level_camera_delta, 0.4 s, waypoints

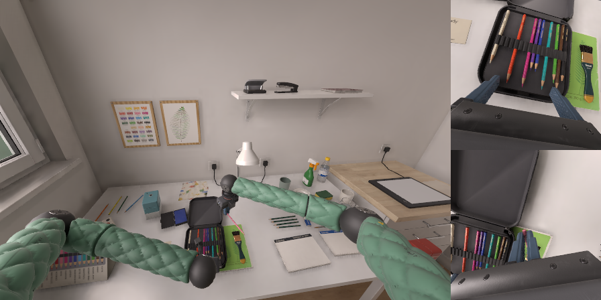R 6 687 643, -7 99 8, 81 1 59, 7. L -86 739 408, -7 83 56, 99 0 12, 104. Base. Camera 790, 0 43 90, 100 0 0

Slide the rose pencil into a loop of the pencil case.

R390501528502545501493 L498509500499501500500 B500500500
